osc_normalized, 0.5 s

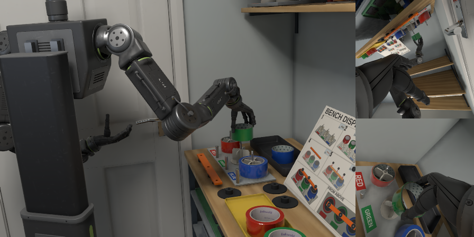R 382 -521 149, 0 0 -100, 86 -50 0, 79, tips 12 -5 104, 18 86 105, 3 86 105, -11 83 102, -23 80 90. L 251 -72 204, 28 -39 88, -1 91 41, 81, tips 13 10 103, 18 -89 104, 3 -90 105, -11 -90 102, -24 -88 86. Base. Camera -1088 -735 607, 92 29 -27, 28 -96 -7

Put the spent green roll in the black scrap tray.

[0.485, -0.534, 0.044, 0.000, -0.001, -0.383, -0.59, 0.000, 0.000, 0.000, 0.000, 0.000, 0.000, 0.000, 0.000, 0.000, 0.000, 0.000, 0.000, 0.000, 0.000, 0.000, 0.001, -0.001, 0.000, 0.000, 0.000, 0.000, -1.00, 0.000, 0.000, 0.000, 0.000, 0.000, 0.000, 0.000, 0.000, 0.000, 0.000, 0.000, 0.000, 0.000, 0.000, 0.000, 0.000, 0.000, 0.000]
